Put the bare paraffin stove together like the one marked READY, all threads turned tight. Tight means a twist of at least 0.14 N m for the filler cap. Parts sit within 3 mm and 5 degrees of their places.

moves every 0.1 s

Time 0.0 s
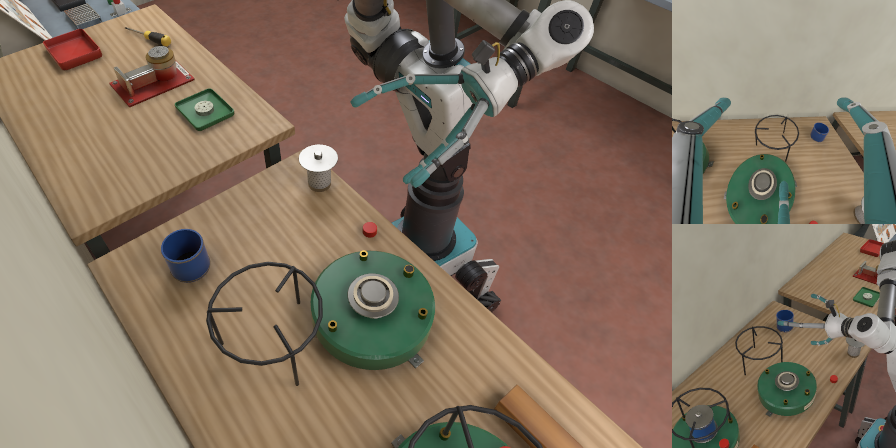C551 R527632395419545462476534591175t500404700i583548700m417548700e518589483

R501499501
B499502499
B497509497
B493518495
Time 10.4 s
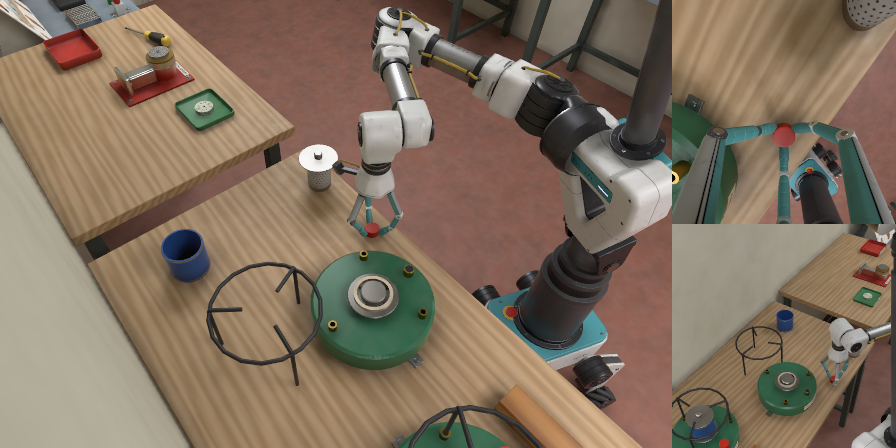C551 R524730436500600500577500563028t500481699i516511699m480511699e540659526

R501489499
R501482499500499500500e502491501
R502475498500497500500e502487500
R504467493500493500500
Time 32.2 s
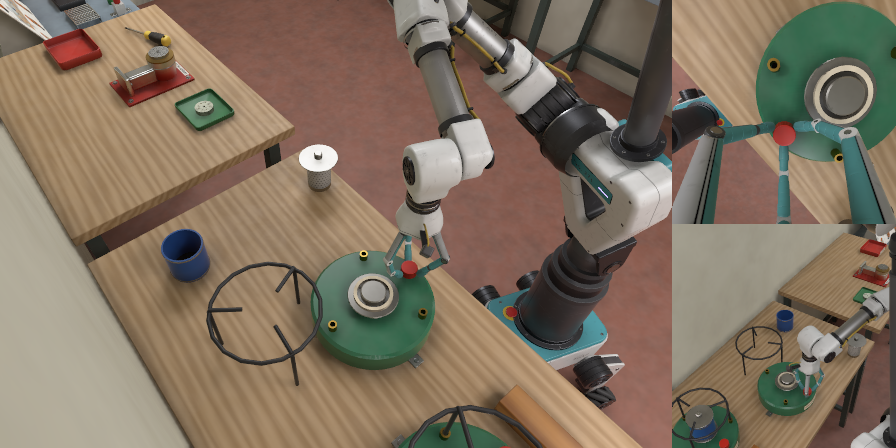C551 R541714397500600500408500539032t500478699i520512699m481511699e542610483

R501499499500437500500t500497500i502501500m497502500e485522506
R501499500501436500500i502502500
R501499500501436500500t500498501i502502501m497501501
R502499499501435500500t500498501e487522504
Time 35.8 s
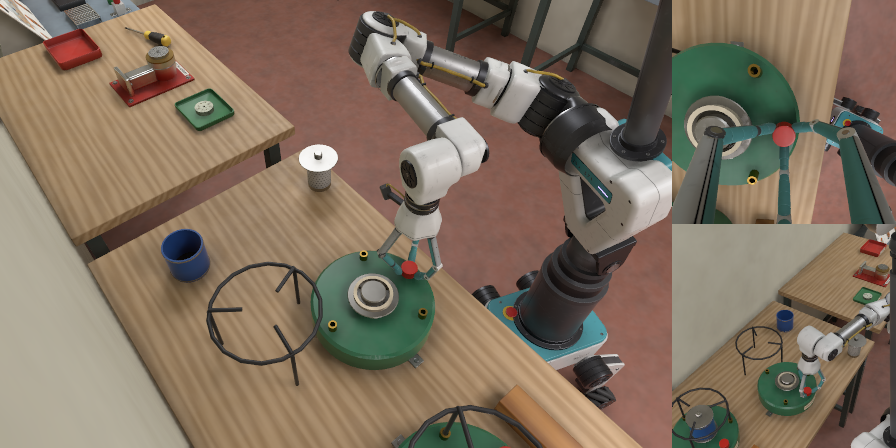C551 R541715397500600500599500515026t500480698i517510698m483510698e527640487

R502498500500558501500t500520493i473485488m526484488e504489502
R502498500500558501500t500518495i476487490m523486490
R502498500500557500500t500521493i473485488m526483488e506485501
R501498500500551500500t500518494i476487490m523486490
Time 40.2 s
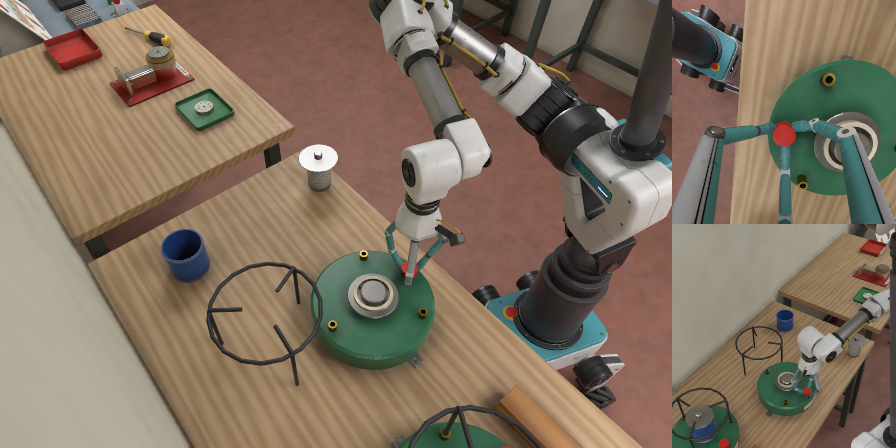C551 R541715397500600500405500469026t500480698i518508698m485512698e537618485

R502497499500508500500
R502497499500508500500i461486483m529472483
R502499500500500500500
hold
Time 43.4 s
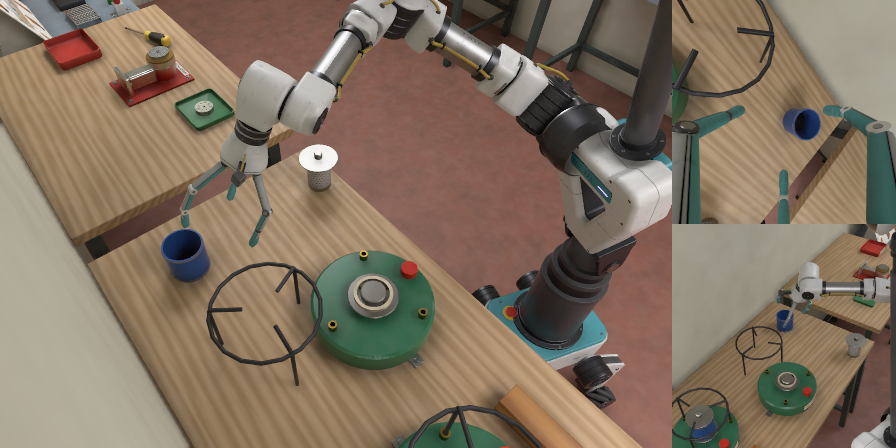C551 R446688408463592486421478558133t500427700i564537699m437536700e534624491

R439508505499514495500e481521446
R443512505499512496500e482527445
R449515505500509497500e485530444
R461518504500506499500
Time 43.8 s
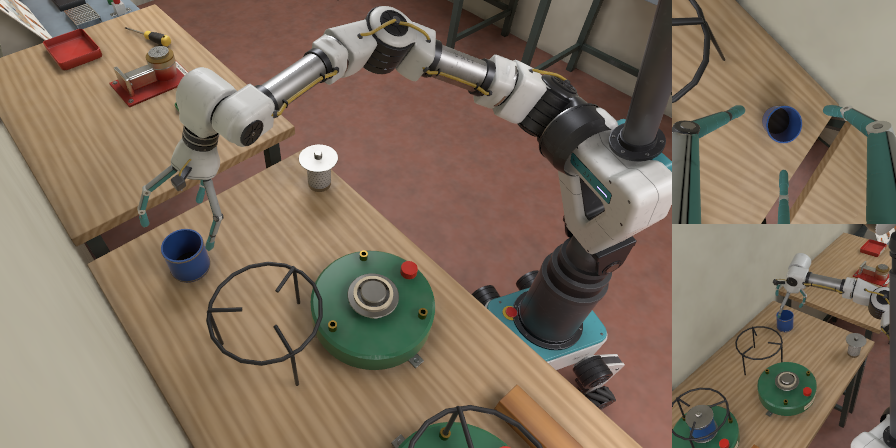C551 R427693411468594490429483568133t500427700i564537699m437536700e528631472

R471521503
R483521502500502501500
R493517501
R500512500
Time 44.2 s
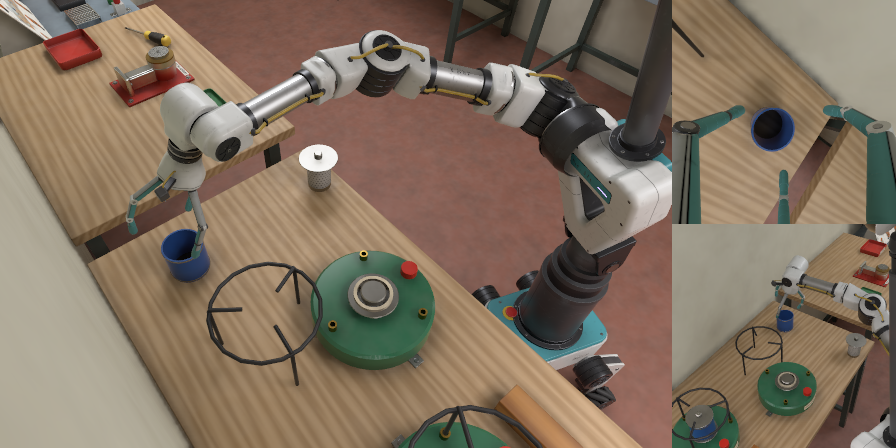C551 R421700411467594490430483569133t500427700i564537699m437536700e526639464

R502507500
R502504501
R502501500
hold
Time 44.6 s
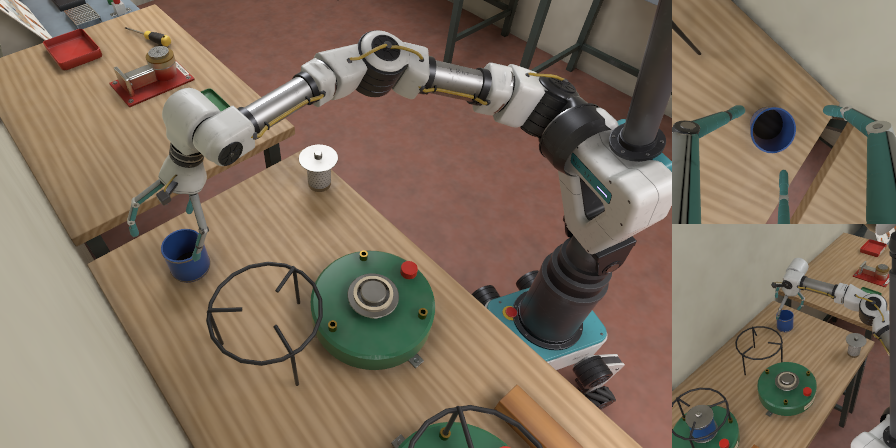C551 R421703411467594490430483570133t500427700i564537699m437536700e525640465

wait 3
R503499499
R503499500
hold
hold
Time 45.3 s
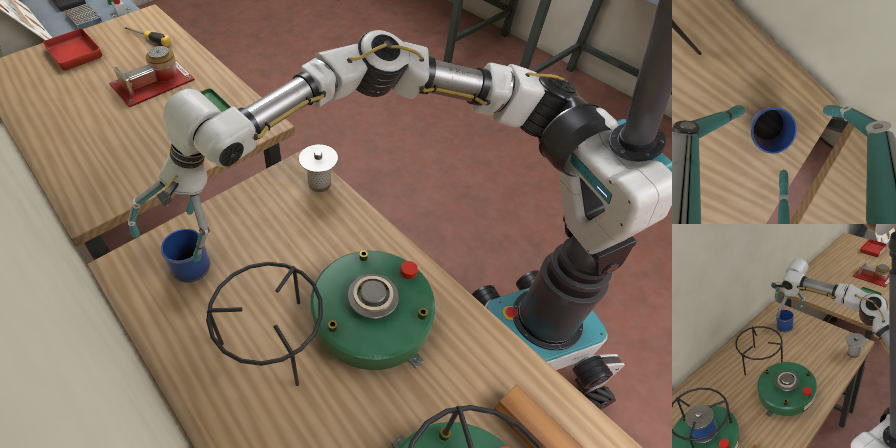C551 R421703411467594490430483569133t500427700i564537699m437536700e525640466

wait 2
R503503500t500503499i495497500m504498499
R504508500
R504517501t500504500i495497501m504498500
R504522502t500506500i495497500m505497500
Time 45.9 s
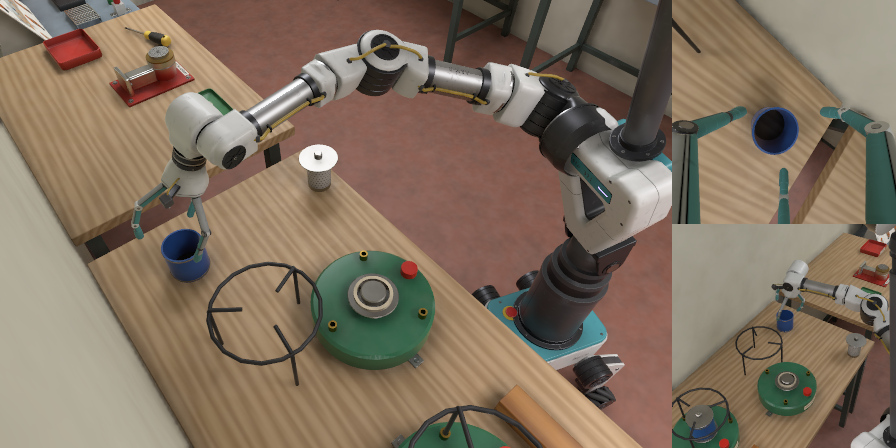C551 R421706412467594490430483570124t500430699i559534699m441534699e525640467

R503526502i495497500m505497500e495513502
R503526501500500500500t500505500i496498500m505497500e497511501
R503524501t500506500i495497500m505497500
R503521501m505497500
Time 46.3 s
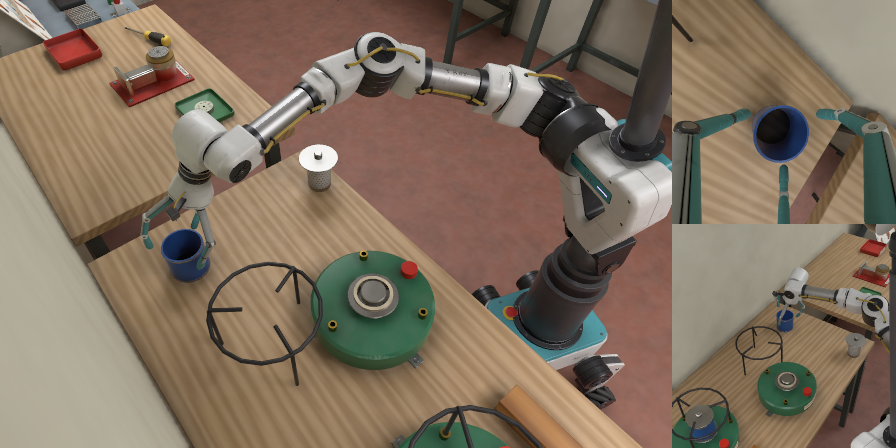C551 R422715412467594490430483570110t500438699i553531700m447530699e524643469

R502516501t500505500i496498500m505497500
R502512500t500505500i495497500m505497500
R502507499t500505500m505497500
Rt500505500i496498500m505497500
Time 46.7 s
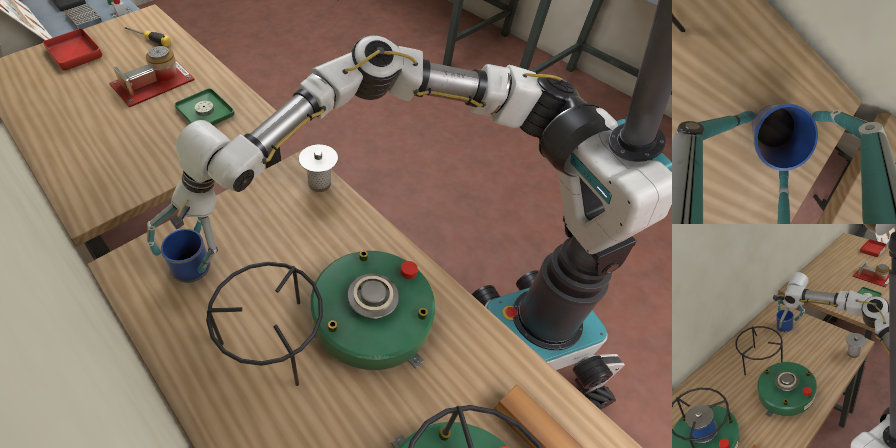C551 R422720412467594490430483570096t500444699i547527699m453527699e524645470

Rt500505500i496498500m505498500
Rt500505500i496498500m505498500
Rt500505500i496497500m504498500
Rt500500501i500499500m504497500
Rt500503500i496497500m504497500
Rt500508499i490494499m510494499
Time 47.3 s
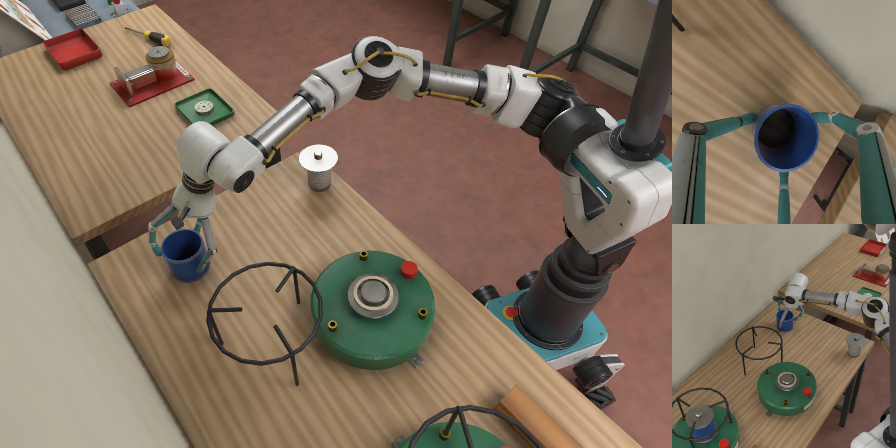C551 R422721412467594490430483570087t500449700i544525700m459524699e524645470

Rt500514498i484492498m514492498
hold
Rt500511499i485491498m514491498
Rm514490498
R502498500
R502496500
R502493500
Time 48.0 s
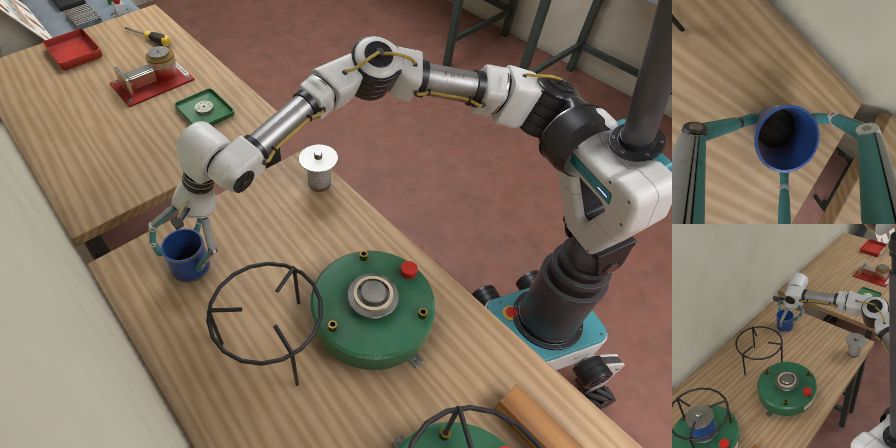C551 R422721412467594490430483570084t500451699i543525699m459524699e524645470

R502488500
R503480499
R504472499
R507461498500499500500
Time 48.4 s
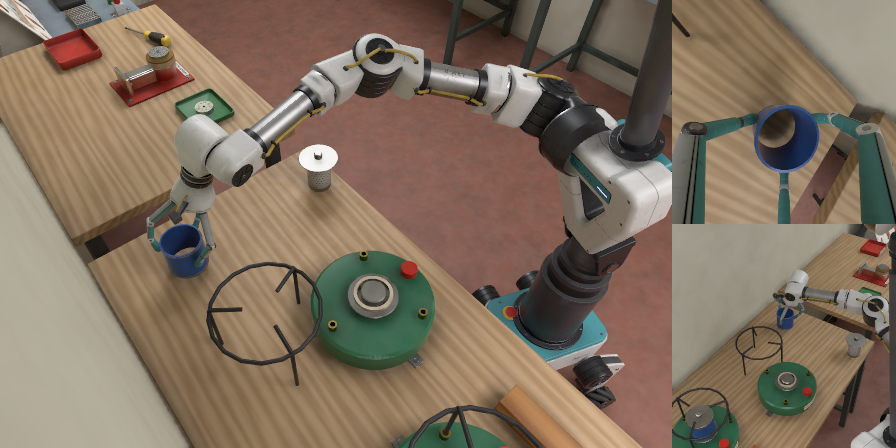C551 R422717412467594490430483570084t500451699i542525699m459524699e524643470

R512453497500498500500e505482496
R521446494500496500500e508475502
R529443492501495500500e510472506
R538444490501494500500e512470513
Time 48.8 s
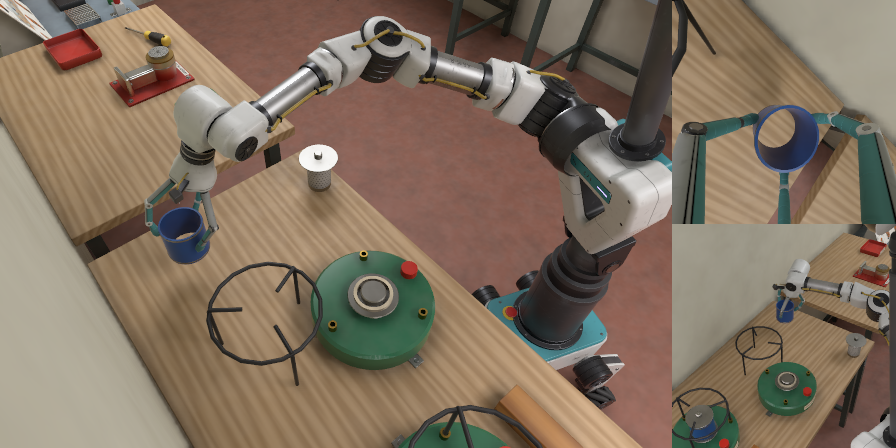C551 R426701411467594489428483567084t500451699i542525699m459524699e527634472

R545449488500493499500e513471516
R551455486500492499500
R556460485500492499500
R559467484500492499500
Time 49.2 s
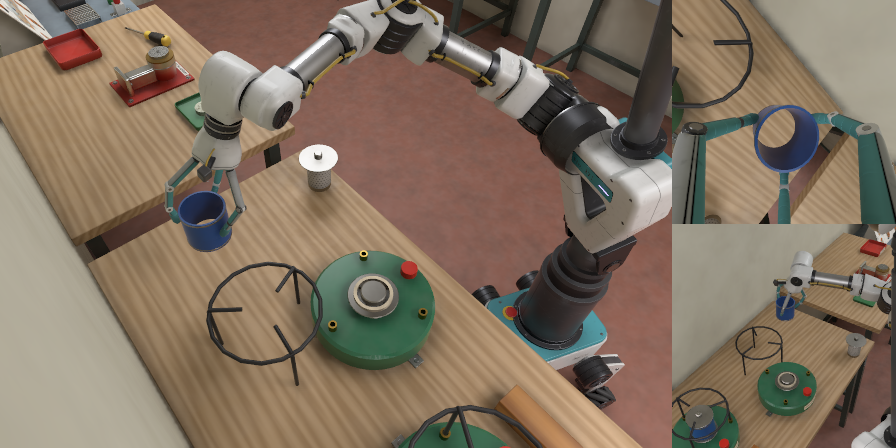C551 R441684406469594487423483561084t500451699i542525699m459524699e533623480

R560473483500492499500e514481519
R562476483500492499500e514482517
R564480482500491499500e514483515
R565484482500491499500e513485514
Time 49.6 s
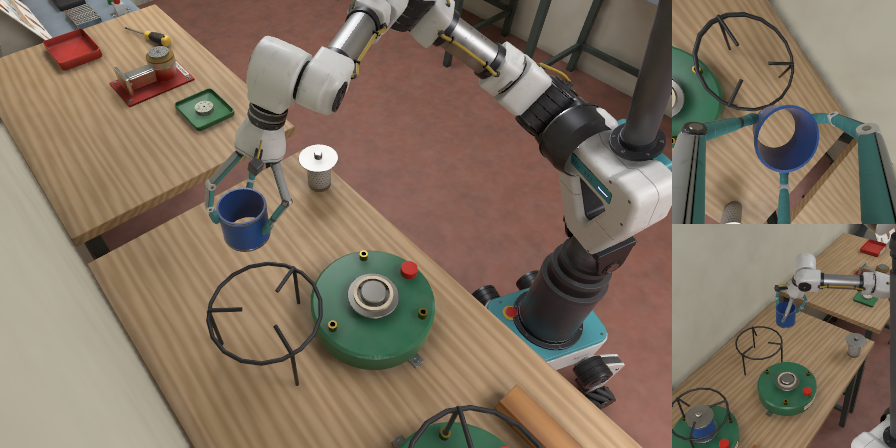C551 R464674399470594484416483552084t500451699i542525699m459524699e538616487

R566488482500492500500
R566493481500492500500
R566497481500492500500
R565502482500492499500e508492507
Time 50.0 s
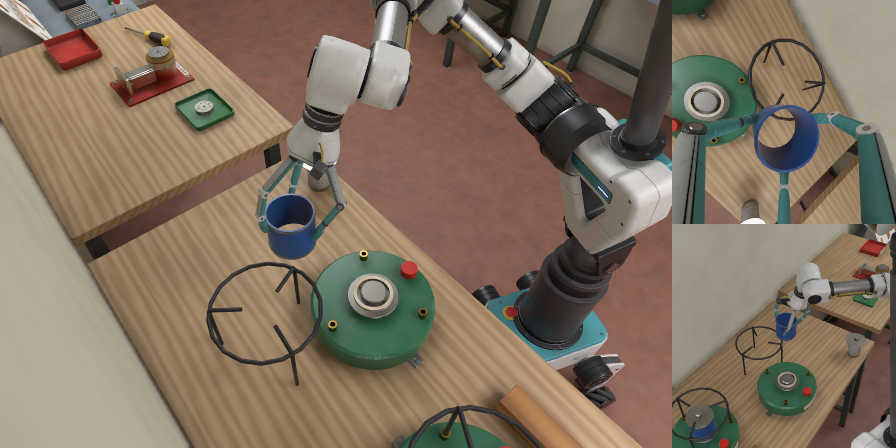C551 R487672392472594481412482544084t500451699i542525699m459524699e543611491

R566507482500492499500e508492505
R565513482500492499500e506493502
R562520482500492500500e503496500
R554527485500494500500e500499498
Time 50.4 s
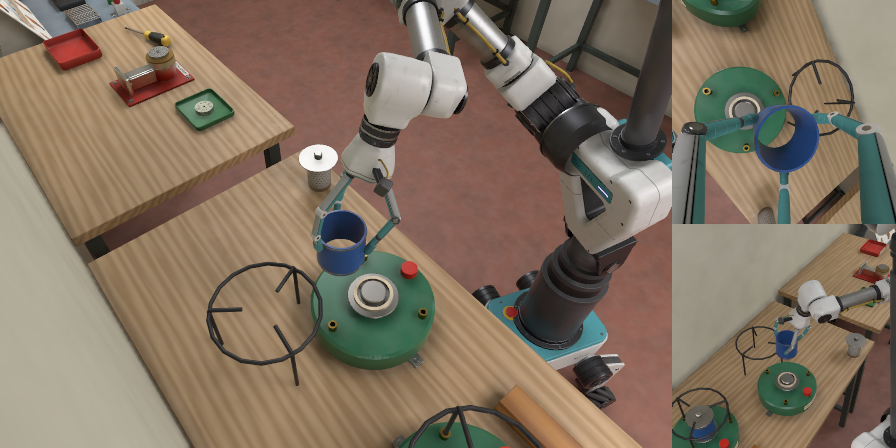C551 R509676386474594478408482535084t500451699i542525699m459524699e546608492

R546532488500495500500e498501496
R533535491e495505496
R521535494e492508496
R511529496499499499500e492509498
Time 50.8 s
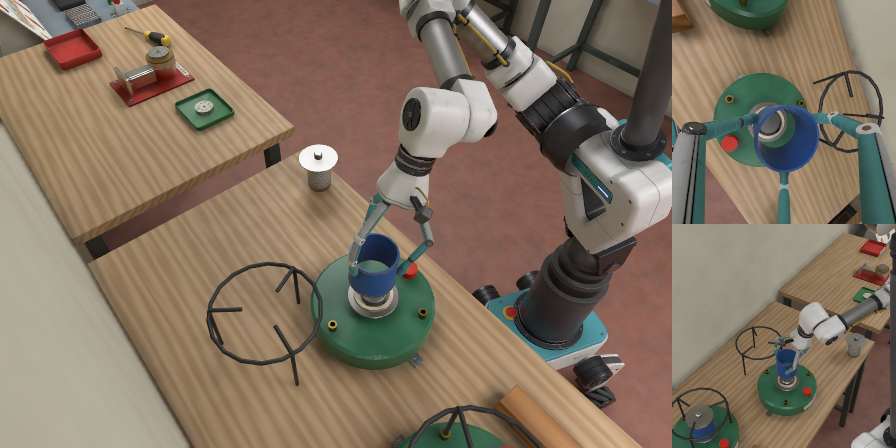C551 R522688382474594477407482531084t500451699i542525699m459524699e545608490

R506522498
R503514499
R502509500
R501504500
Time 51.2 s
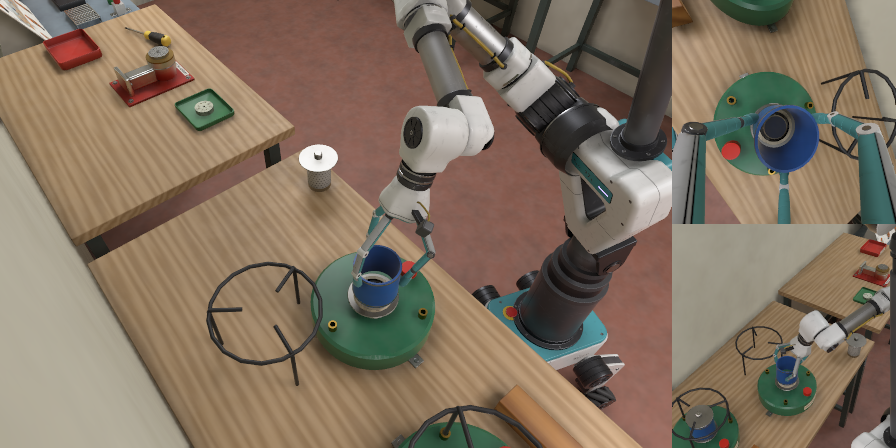C551 R523695382475594476406483531084t500451699i542525699m459524699e543610489

hold
hold
R501499499
hold
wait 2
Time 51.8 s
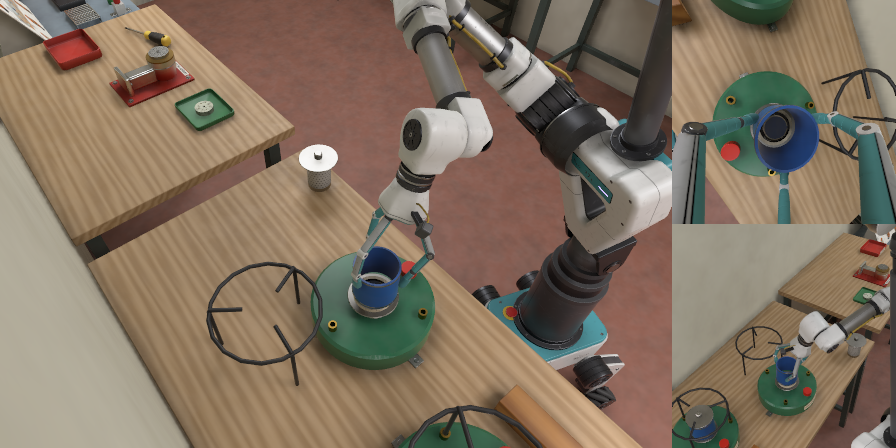C551 R523696382475594476406483531084t500451699i542525699m459524699e543611489

hold
R501499500
hold
R500499500
hold
R501499499
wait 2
R501500499501500500500
R500502499502500500500
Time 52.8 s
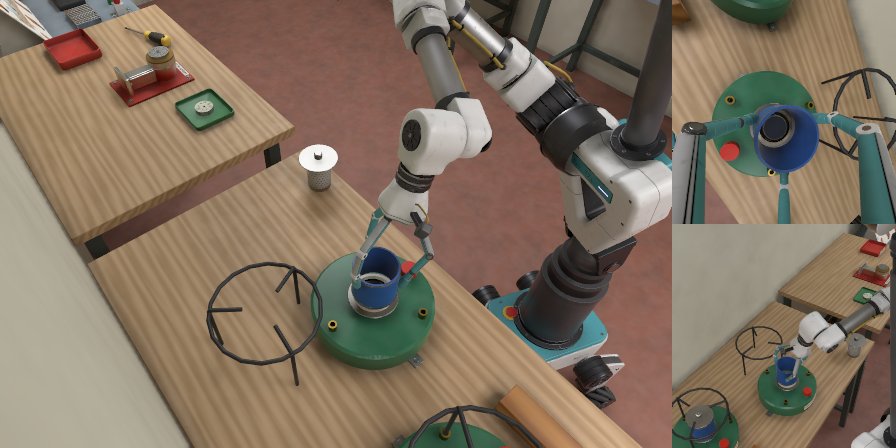C551 R522696382475594476406483531084t500451699i542525699m459524699e543611489

R500505499
R500506500
R501506500
R501506500
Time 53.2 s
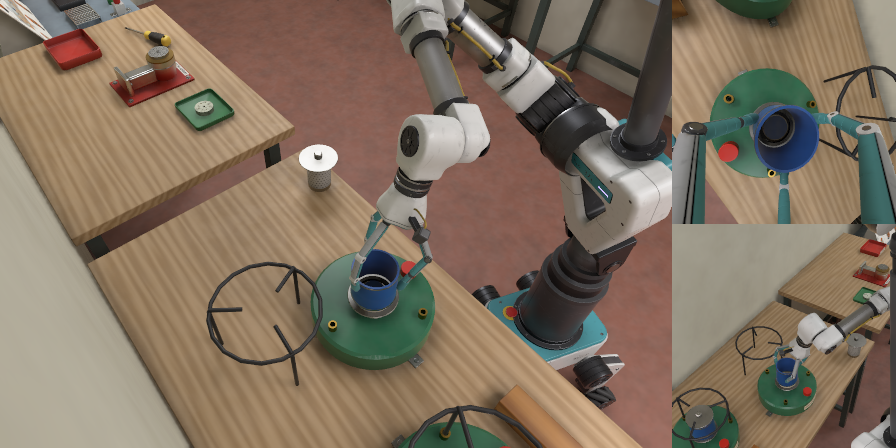C551 R522698382476594478406483531084t500451699i542525699m459524699e542611488

R501505499
R501505499
R502504499
R502503500
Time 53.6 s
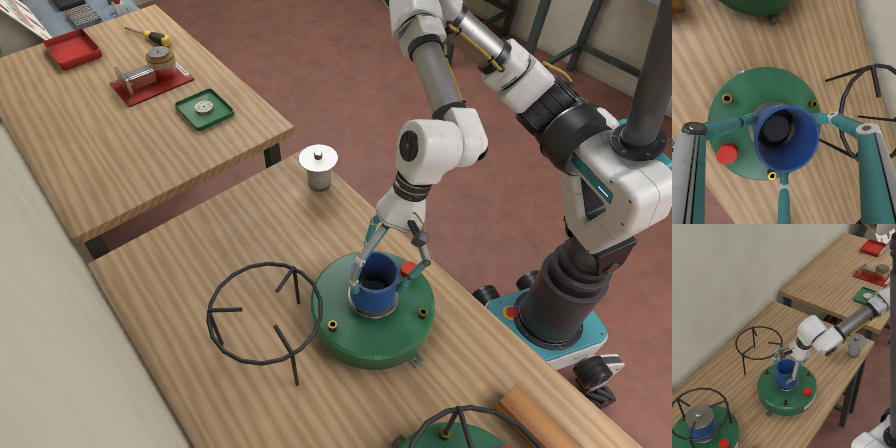C551 R522700382475594478406483531084t500451699i542525699m459524699e541612488

R502502500
hold
Ri486492499m515491498
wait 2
R501499499t500505499i493496499m508495499
R501497499t500499500i500499500m500499500
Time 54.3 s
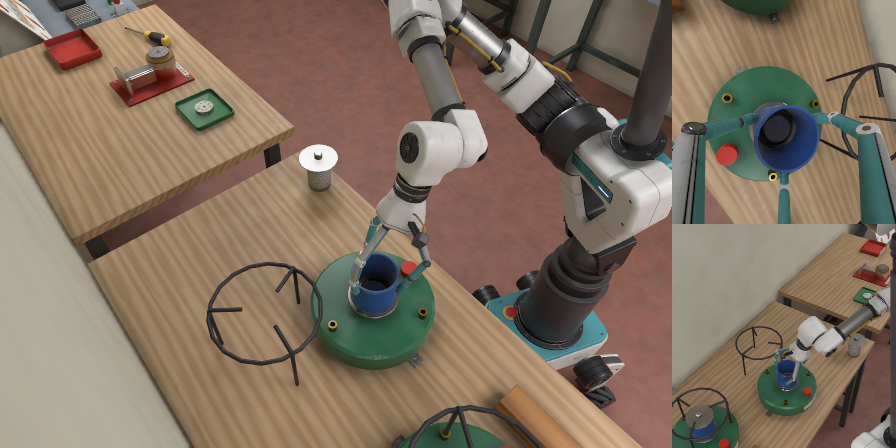C551 R522701382475594478406483531085t500450699i543525699m459524699e541613488

R501493499i501500500m499500500
R501488499t500499500i501501500m498501500
R502480499t500499500i502502500
R502473500t500498500i502502500m498502500e507492503
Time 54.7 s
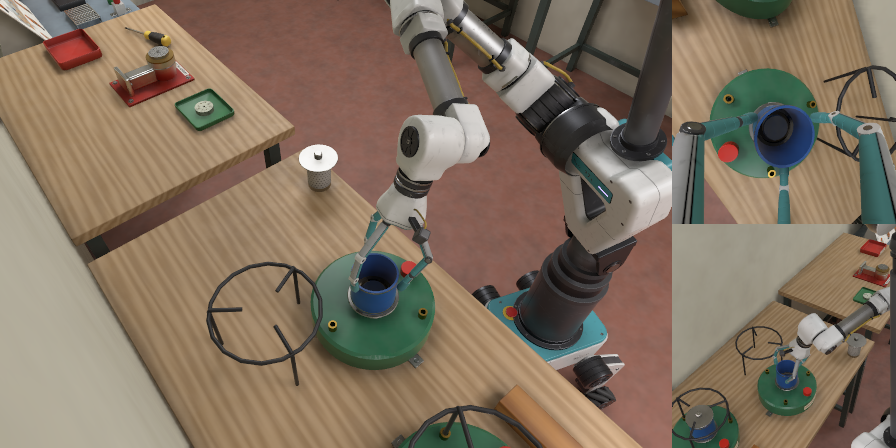C551 R522698382475594478406483530089t500448699i544526699m457525699e542612488

R501466500t500492500i507504500m492505500e509490504
R501462502501500501500t500487500i511506500m488507500e510489506
R498463511501499502500t500484500i514508500m485508500e509494514
R494467523501498503500t500487500i512506500m488506500e504505526
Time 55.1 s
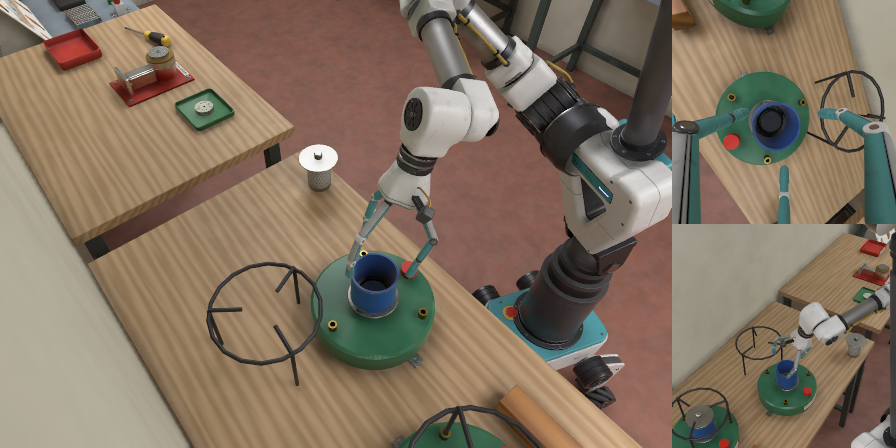C551 R521685384474594478406481530122t500432699i558534700m442534700e545608490

R489473538502496504500e500516539
R485478550503495506500m497502500e501521547
R483484556504494508500e500529551
R483487559505494509500e504529551
